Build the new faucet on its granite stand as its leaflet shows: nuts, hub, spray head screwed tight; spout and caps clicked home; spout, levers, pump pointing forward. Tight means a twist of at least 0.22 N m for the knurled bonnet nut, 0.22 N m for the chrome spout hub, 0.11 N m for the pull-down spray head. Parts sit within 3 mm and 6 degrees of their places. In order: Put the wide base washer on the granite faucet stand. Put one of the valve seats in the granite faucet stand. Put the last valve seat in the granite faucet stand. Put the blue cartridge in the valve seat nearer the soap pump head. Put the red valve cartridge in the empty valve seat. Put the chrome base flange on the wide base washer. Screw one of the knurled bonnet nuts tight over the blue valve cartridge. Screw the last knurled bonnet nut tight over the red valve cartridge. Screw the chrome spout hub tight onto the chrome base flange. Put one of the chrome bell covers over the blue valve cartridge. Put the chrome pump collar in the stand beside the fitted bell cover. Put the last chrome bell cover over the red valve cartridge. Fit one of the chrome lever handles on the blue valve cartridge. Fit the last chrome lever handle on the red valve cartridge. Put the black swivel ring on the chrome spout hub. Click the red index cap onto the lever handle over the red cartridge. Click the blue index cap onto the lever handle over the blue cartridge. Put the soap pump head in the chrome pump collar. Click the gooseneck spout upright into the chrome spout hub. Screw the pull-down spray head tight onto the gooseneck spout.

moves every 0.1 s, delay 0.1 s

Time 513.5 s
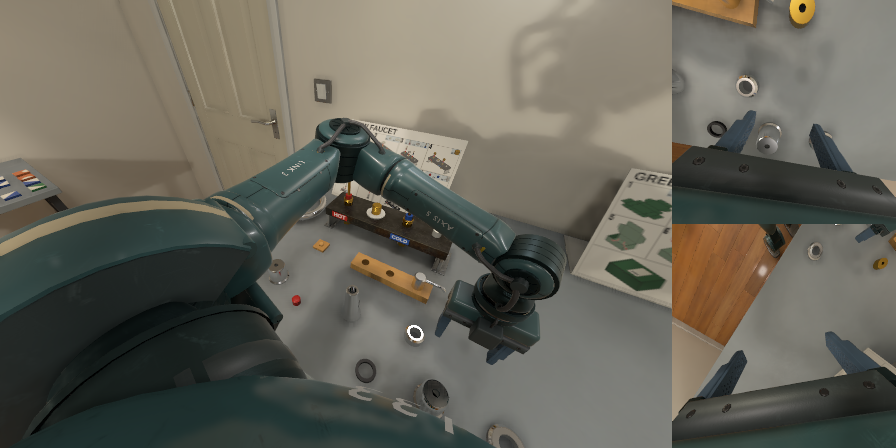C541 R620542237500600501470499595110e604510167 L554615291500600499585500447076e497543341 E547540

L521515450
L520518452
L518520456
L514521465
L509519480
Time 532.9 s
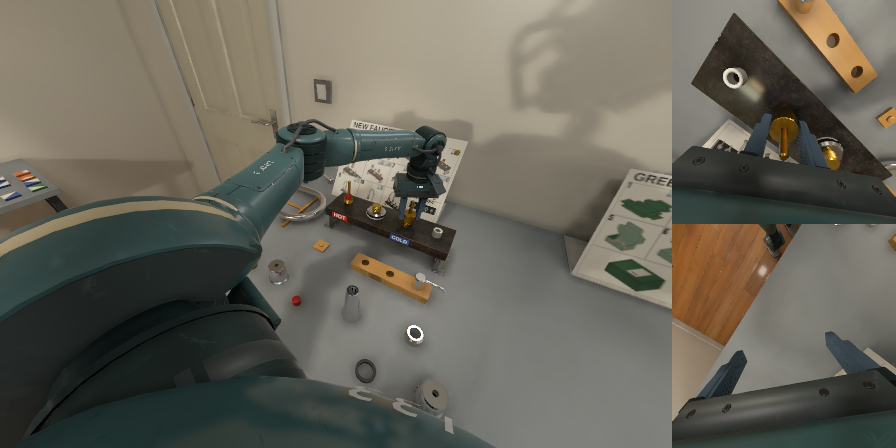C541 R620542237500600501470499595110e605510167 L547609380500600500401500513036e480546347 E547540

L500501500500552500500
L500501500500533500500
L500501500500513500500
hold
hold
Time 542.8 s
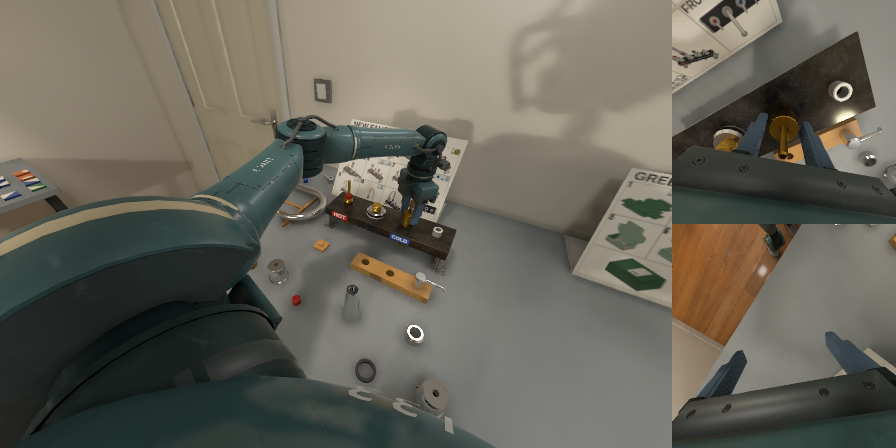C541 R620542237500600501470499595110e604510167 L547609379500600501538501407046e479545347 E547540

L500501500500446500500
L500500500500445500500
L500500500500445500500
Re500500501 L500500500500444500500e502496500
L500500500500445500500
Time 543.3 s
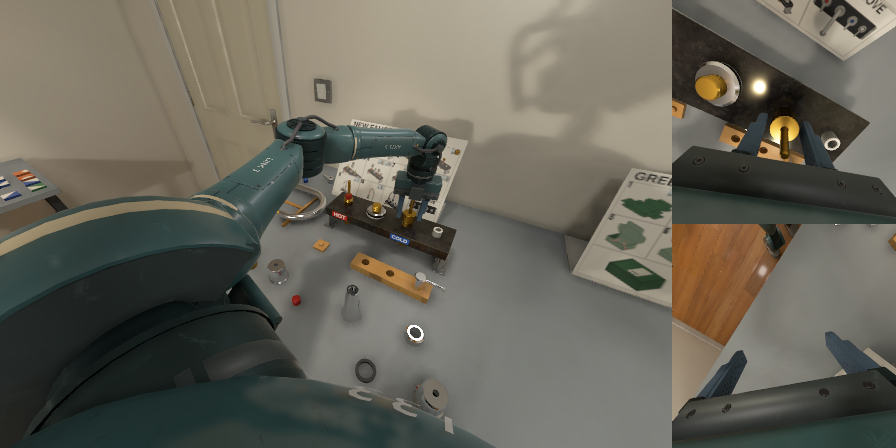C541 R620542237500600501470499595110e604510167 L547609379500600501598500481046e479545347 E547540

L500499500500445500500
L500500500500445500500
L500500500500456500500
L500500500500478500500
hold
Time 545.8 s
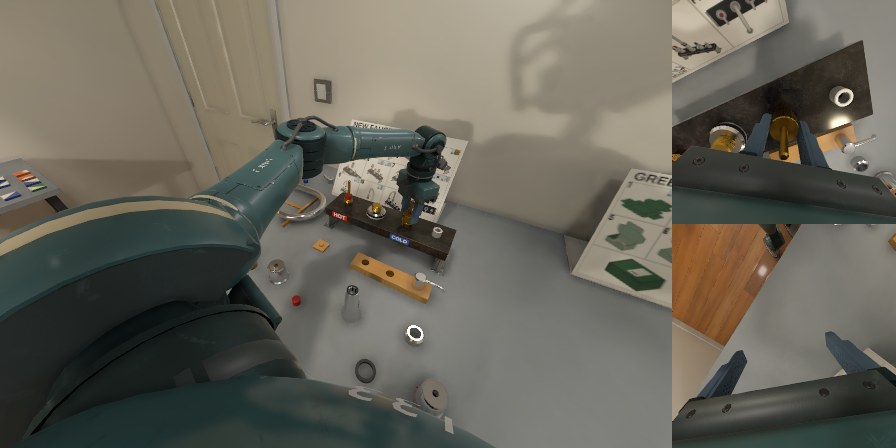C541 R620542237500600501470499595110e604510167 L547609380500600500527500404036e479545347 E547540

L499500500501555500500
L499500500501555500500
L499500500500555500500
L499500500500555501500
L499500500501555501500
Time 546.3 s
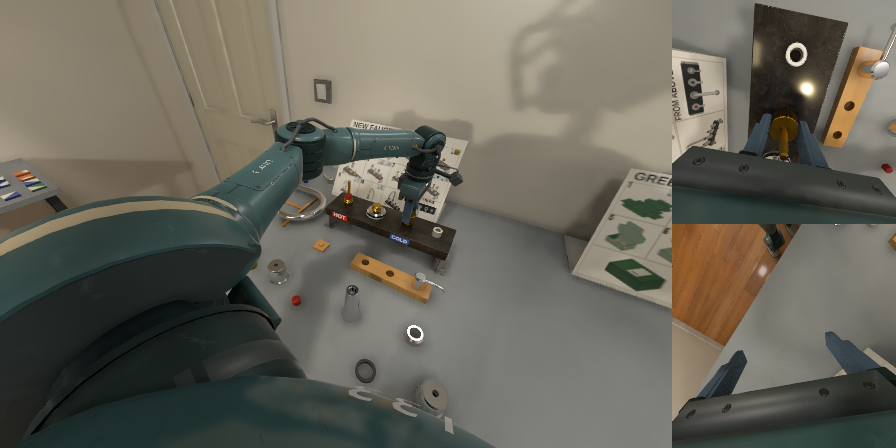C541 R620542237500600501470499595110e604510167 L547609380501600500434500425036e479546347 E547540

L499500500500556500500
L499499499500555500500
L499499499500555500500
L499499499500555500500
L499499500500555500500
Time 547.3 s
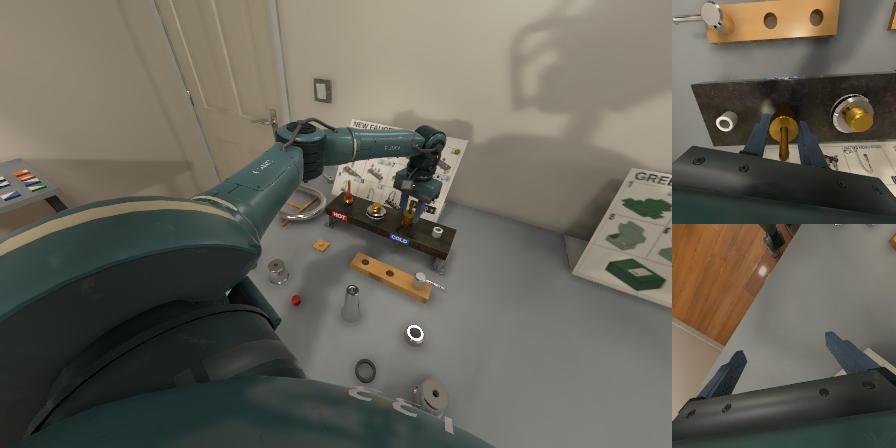C541 R620542237500600501470499595110e604510167 L547609379500600500434500575036e479546347 E547540

L499499500500499500510
hold
hold
L501499499500500500500
L501500500500497500500
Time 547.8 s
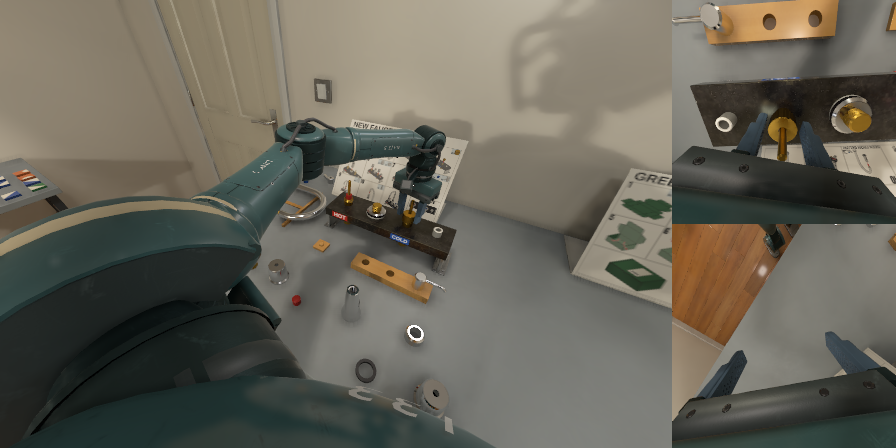C541 R620542237500600501470499595110e605510167 L547609380500600500434500575046e479546347 E547540

L501500500500478500500
L500500500500457500500
L500500500500446500500
L500500500500444500500
L500500500500444500500
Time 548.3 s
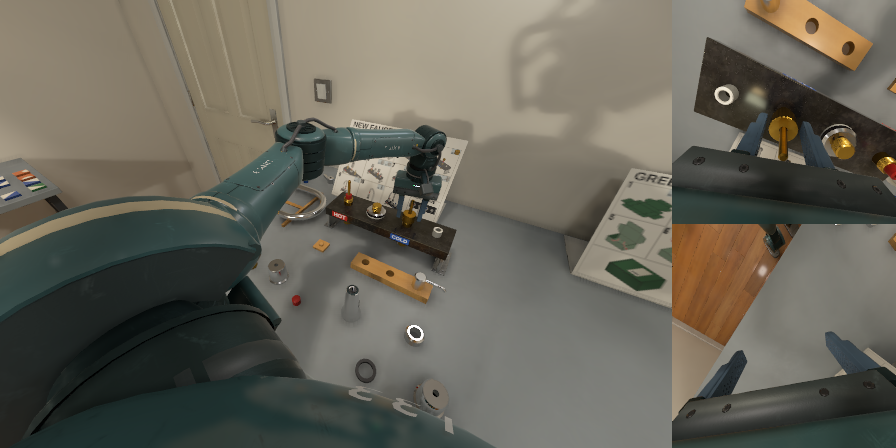C541 R620542237500600501470499595110e604510167 L547609379500600500403500524046e479546347 E547540

L500500500500445500500
L500500500500445500500
L500500500500444500500
L500500500500445500500e499497500
L500500500500445500500
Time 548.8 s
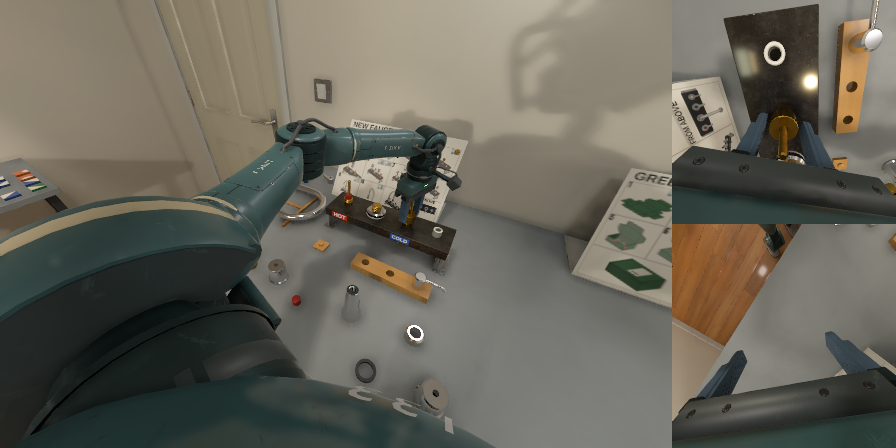C541 R620542237500600501470499595110e604510167 L547609379500600500428500431046e479546347 E547540

L501499500500445500500
L500500500500444500500
L500500500500444499500
L500500500500445499500
L500500500500444500500
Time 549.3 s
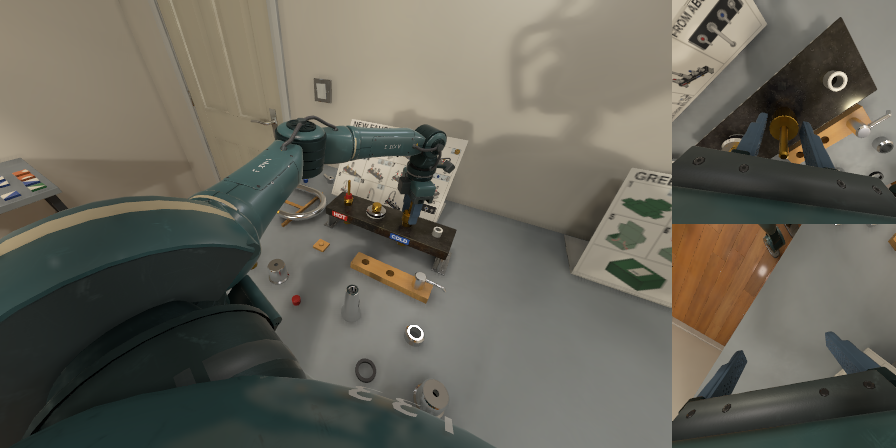C541 R620541237500600501470499595110e604510167 L547608380501600500520500402046e479545347 E547540

Re500500500 L500501500500445500500e501496500
L500501500500444500500
L500500500500444500500
L500499500500445500500
L500499500500445500500
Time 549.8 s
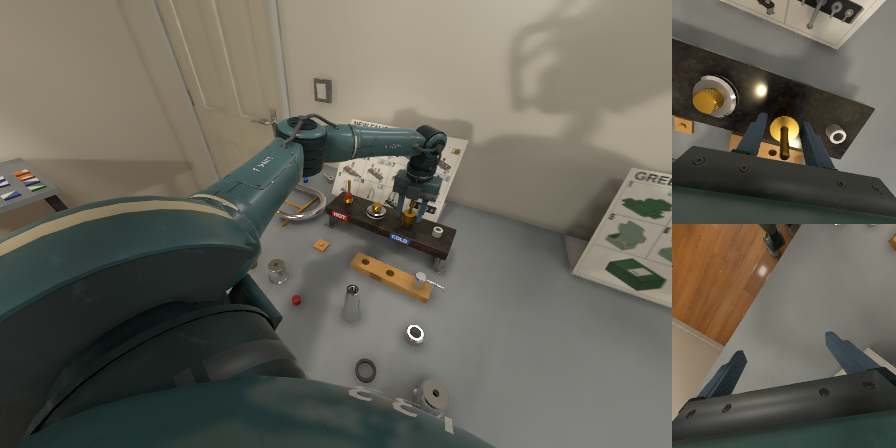C541 R620541237500600501470499595110e604510167 L547609380500600501593500464046e480544347 E547540

L500500500500445500500
L500500500500445500500
L500500500500444500500
L500500500500445500500
L500500500500444500500
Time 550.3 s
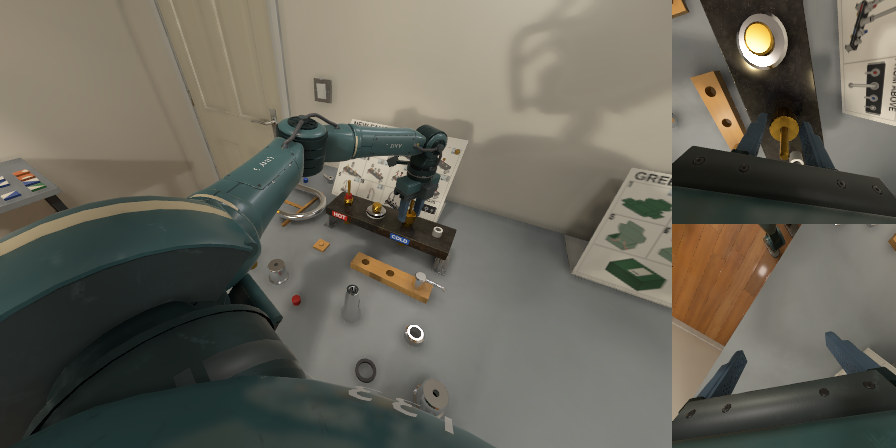C541 R620541237500600501470499595110e604510167 L547609380500600501581500559046e480544347 E547540

L500500500500448500500
L500500500500467500500
L499500500500488500500
hold
L500500500500500500492
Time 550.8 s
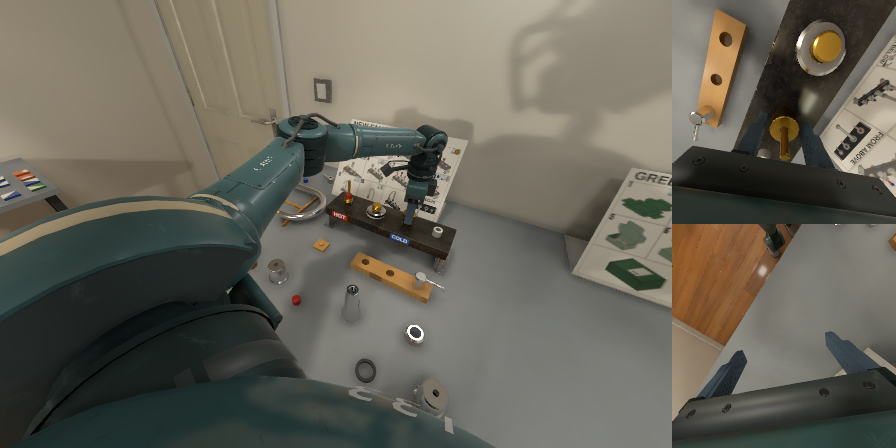C541 R620541237500600501470499595110e604510167 L547609380499600501534500594046e480544347 E547540

hold
hold
L500500500500500500492
hold
hold
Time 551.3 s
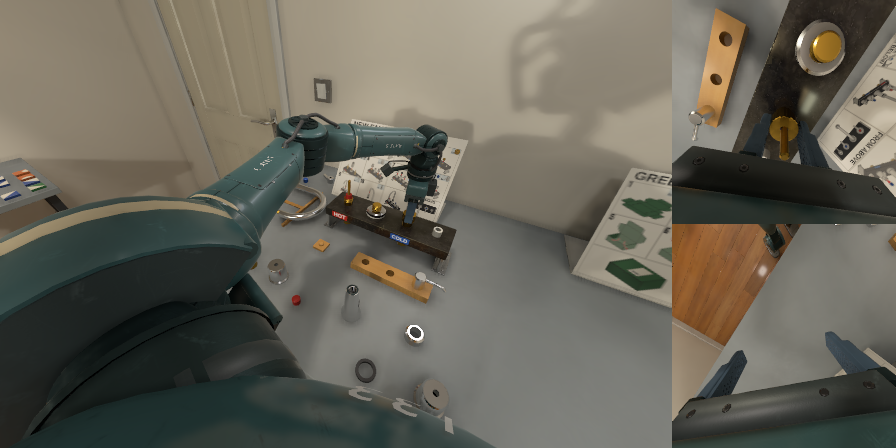C541 R620541237500600501470499595110e604510167 L547609380499600501534500594037e480544347 E547540

L500500499500504500500
L500500499500522500492
L500500499500542500500e500498500
L499500499500554500500
L499500499500556500500
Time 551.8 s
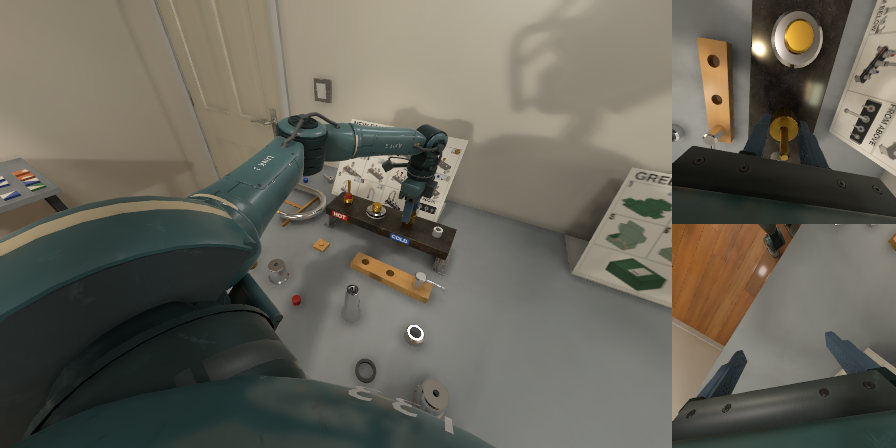C541 R620541237500600501470499595110e604510167 L547608379500600501567500574037e480543347 E547540

L499500499500556500500
L499500499500555501500
L499500499500555501500
L499500499500556501500
L499500499500555501500
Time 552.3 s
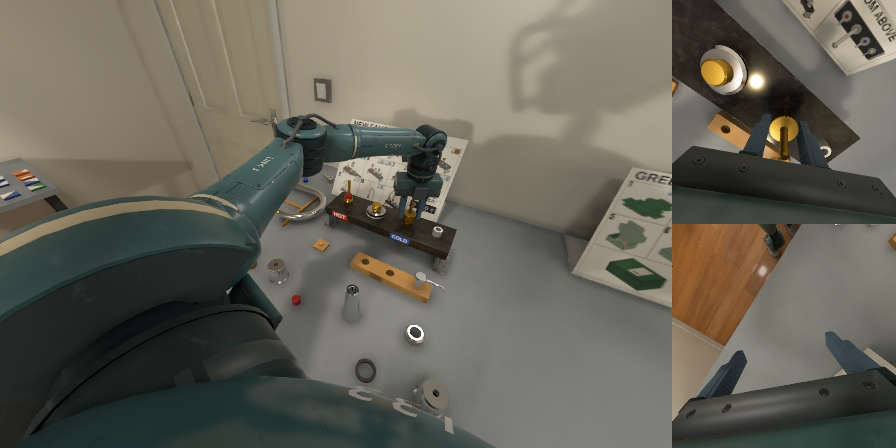C541 R620541237500600501470499595110e604510167 L547608380500600501598500483037e479544347 E547540

L499500499500555501500
L499500499500555501500
L499500499500556501500
L499500499500556501500
L499500499501556501500e501498501
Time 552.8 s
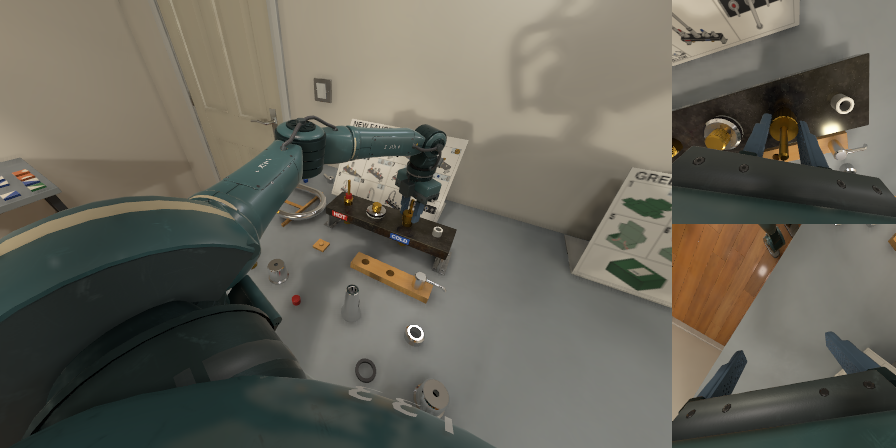C541 R620541237500600501470499595110e604510167 L547609379501600500539500408037e479545347 E547540

L499500500501556501500
L499499500501555501500
L499499500501555500500
L499499500501556500500
L499499500500556500500
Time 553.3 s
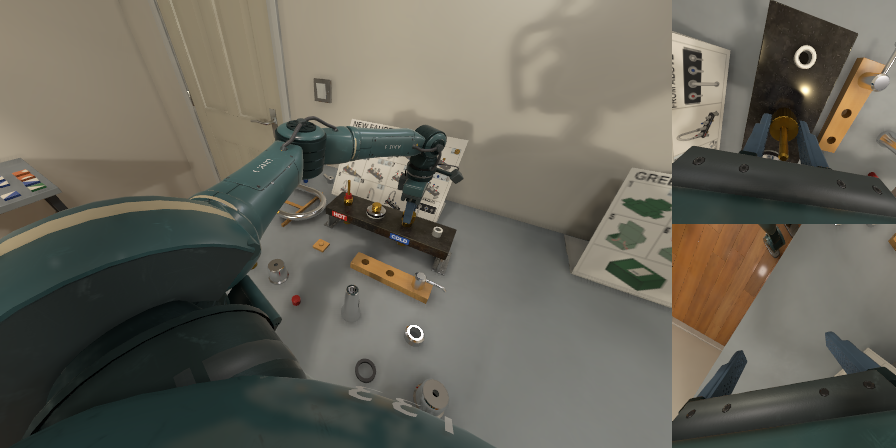C541 R620542237500600501470499595110e604510167 L547609379500600500444500417037e479545347 E547540

L499499500500556500500
L499499500501555500500
L499499500501554500500
L499499500500556500500
L499499500500552500500
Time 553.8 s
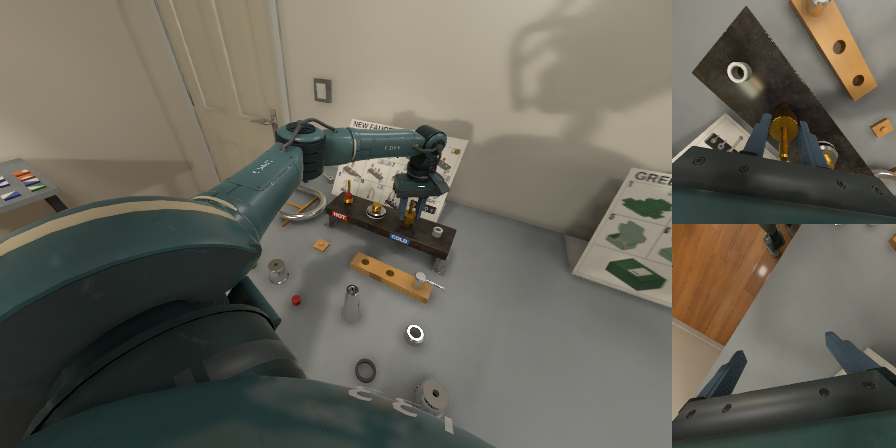C541 R620541237500600501470499595110e604510167 L547609379500600500400500502037e479546347 E547540

L499499500500535500500
hold
hold
hold
L499500500500501500516
hold
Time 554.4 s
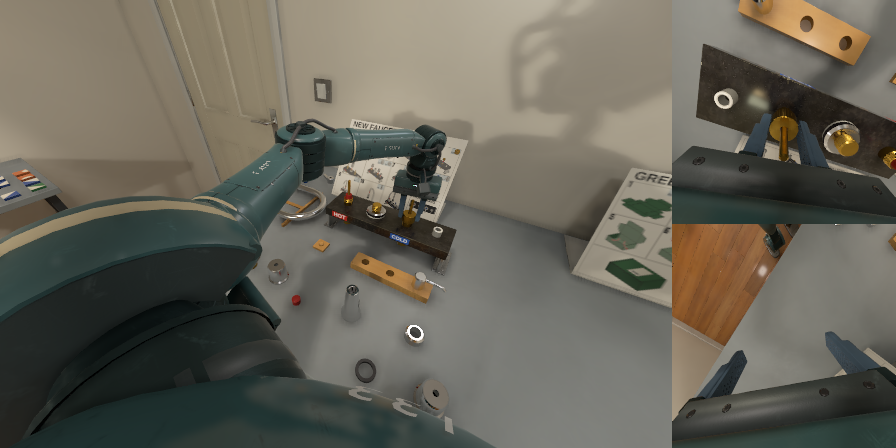C541 R620541237500600501470499595110e604510167 L547609379500600500408500540037e479546347 E547540

hold
hold
L500493499500499500500
Re500500500 L499480498500497500500e497487501
L490473492500490500500
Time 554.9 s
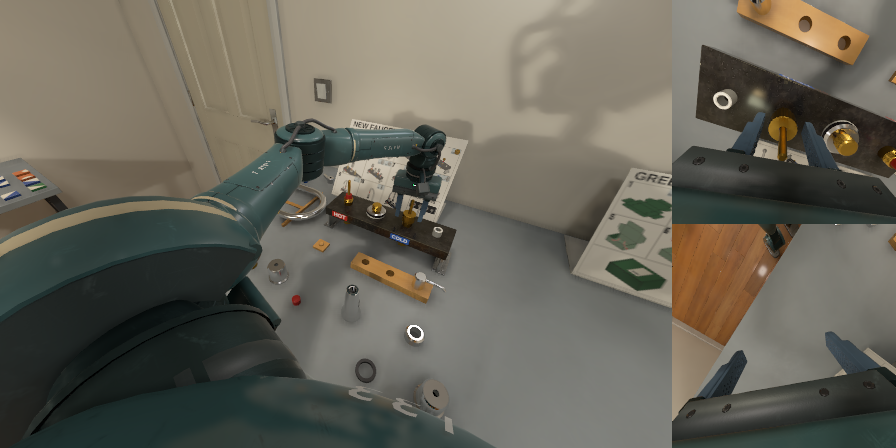C541 R620541237500600501470499595110e604510167 L546608379500600500409500541053e479546347 E547540

L476477481500480500500
L464485472500473500503
L460491468500471500500
L457496467499470500500
L454499470499470500500
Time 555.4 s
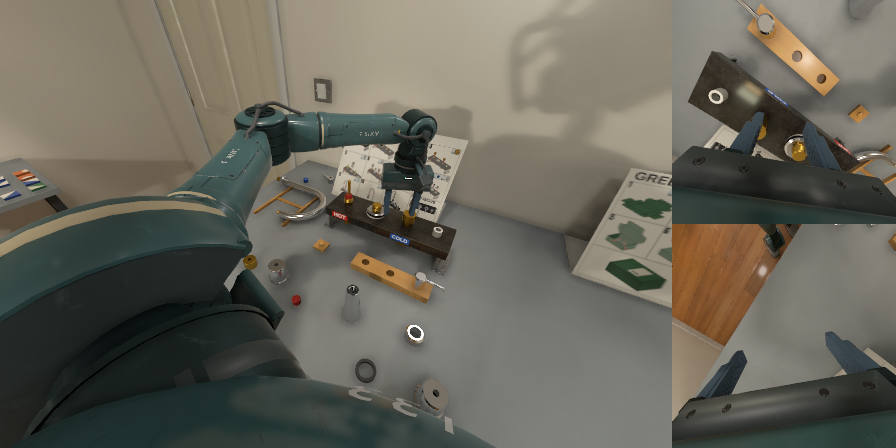C541 R620541237500600501470499595110e605510167 L534598369500600501400500506056e461540350 E547540

L451503475499469501500
L449506481499470501500
L447509486499470500500
L447510491499470500500
L446512495500469500500
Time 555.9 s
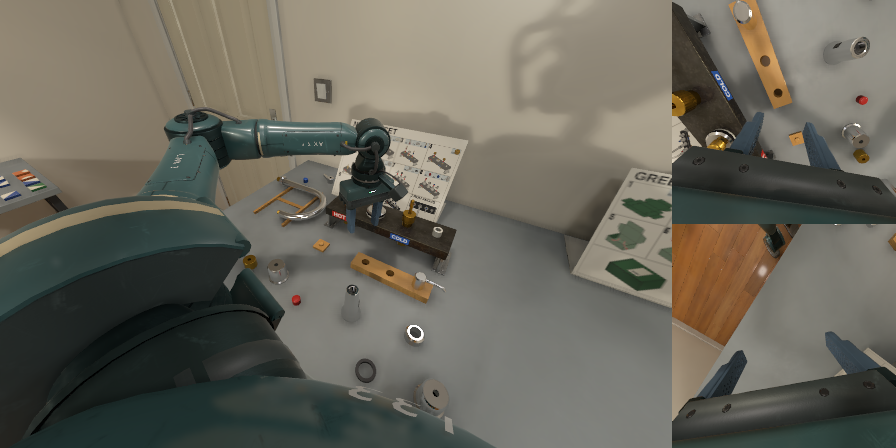C541 R620541237500600501470499595110e604510167 L509599357501600500411501454056e434542345 E547540

L447513498500470501500
L446514501499470501500
L447514503499470500500
L447514503500470500500
Re500500500 L448514503500470500500e465505466
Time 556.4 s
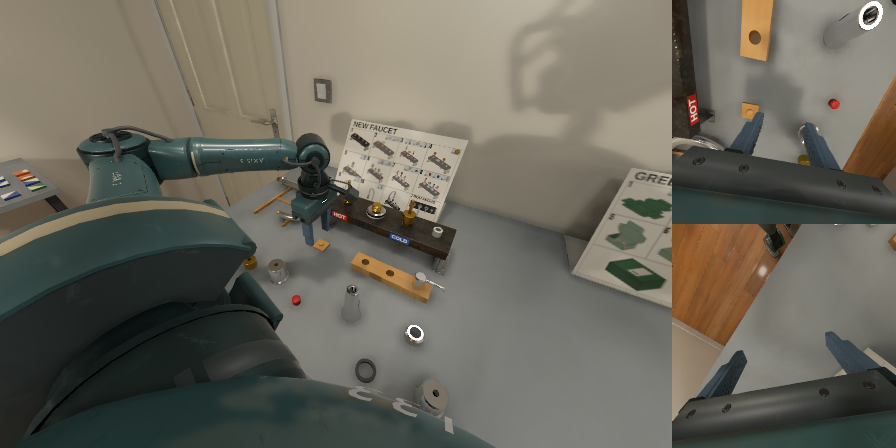C541 R620541237500600501470499595110e604510167 L480606356501600500449500414056e410545331 E547540

L447515504500470501500e469505465
L448515504500471500500e474506465
L448517504500471500500
L448518503500470500500
L451520503500471501500
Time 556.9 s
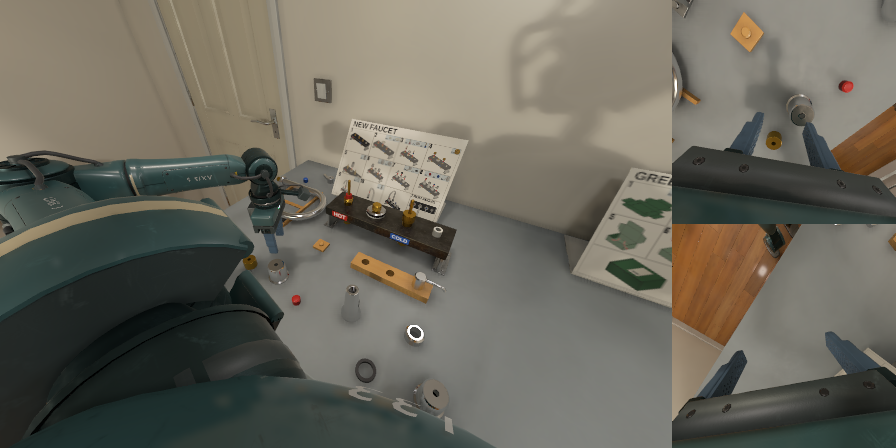C541 R620541237500600501470499595110e604510167 L453614357501600500501500400056e394547312 E547540

L455522503500472501500
L465522503500477500500e493503484
L479519502500484500500
L491515501500491500500
L497511500
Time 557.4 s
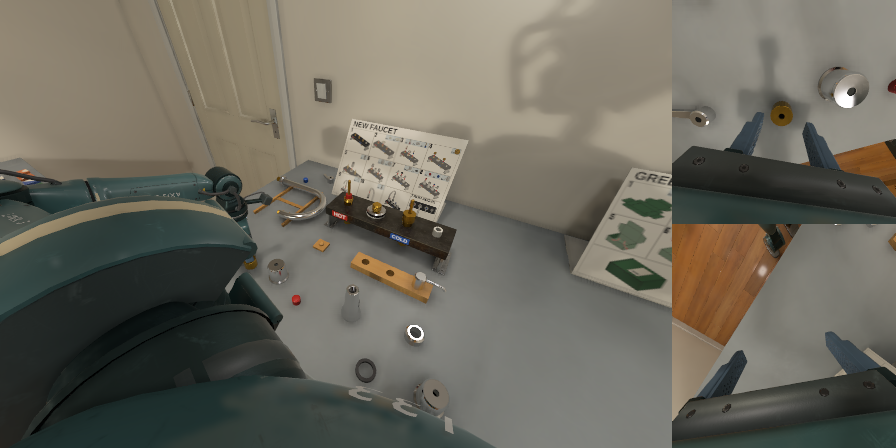C541 R620541237500600501470499595110e605510167 L433625358500600500544500410056e389548302 E547540

L499506500
L500502500
hold
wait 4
L501500500500499500500
hold
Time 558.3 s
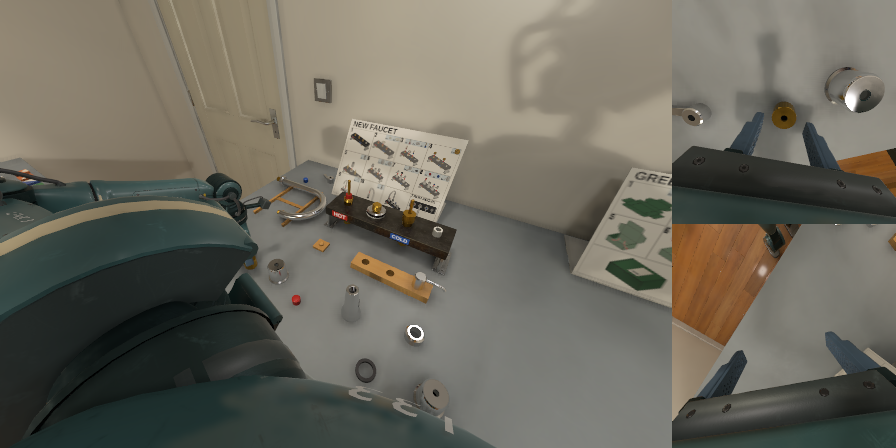C541 R620541237500600501470499595110e604510167 L432628358500600500547500411056e389547303 E547540

L500501500
hold
hold
hold
L500510500
